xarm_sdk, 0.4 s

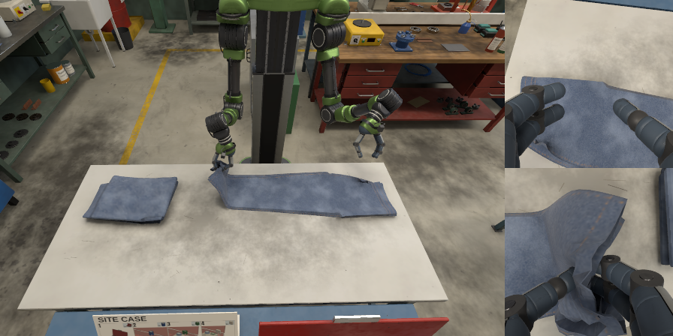R 532 -298 178, 32 -31 -90, -10 -95 29, 0, tips 0 -13 142, 12 1 145, -12 3 146. L 582 352 324, 62 0 -78, 0 -100 0, 46, tips 0 32 145, 12 -30 147, -12 -31 147. Base. Camera 1319 -174 1114, -65 3 -76, 3 100 1
right.set_servo_cartesian([532.0, -298.0, 177.6, 161.9, -19.5, 0.5])
right.set_gripper_position(0)
right.move_thumb(0.0, -13.5, 142.1)
right.move_index(11.5, 1.2, 145.4)
right.move_middle(-11.5, 2.7, 146.1)
left.set_servo_cartesian([582.1, 352.1, 323.5, 179.9, -38.3, 0.3])
left.set_gripper_position(307)
left.move_thumb(0.0, 32.1, 145.2)
left.move_index(11.5, -30.4, 146.7)
left.move_middle(-11.5, -30.7, 146.6)
base.move(0.0, 0.0, 0.0)

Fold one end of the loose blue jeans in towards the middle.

right.set_servo_cartesian([532.0, -251.5, 189.3, 157.5, -19.1, 0.2])
right.move_thumb(0.0, 8.6, 131.4)
right.move_index(11.5, -18.6, 133.4)
right.move_middle(-11.5, -18.7, 133.4)
left.set_servo_cartesian([582.1, 352.1, 323.5, 180.0, -38.3, 0.3])
left.set_gripper_position(310)
left.move_thumb(0.0, 32.2, 145.1)
left.move_index(11.5, -31.3, 146.7)
left.move_middle(-11.5, -31.6, 146.7)
base.move(-0.1, 0.0, 0.0)
